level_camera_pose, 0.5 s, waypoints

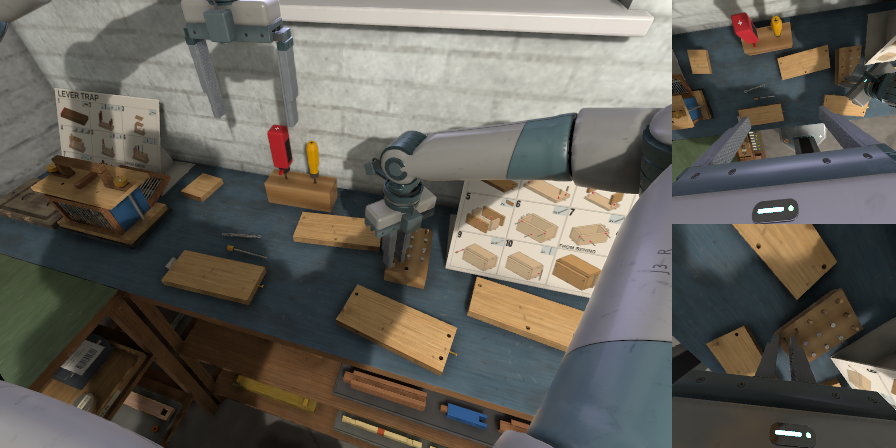R 103 570 464, 0 100 0, 89 0 46, 19. L -149 260 536, 0 100 0, 96 0 -29, 128. Base. Camera 636, -3 70 71, 100 4 0
R526643366500600500589500546019 L463565384500600500596500471128 B500500500

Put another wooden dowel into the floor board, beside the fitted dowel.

R526645366500600501589500546019
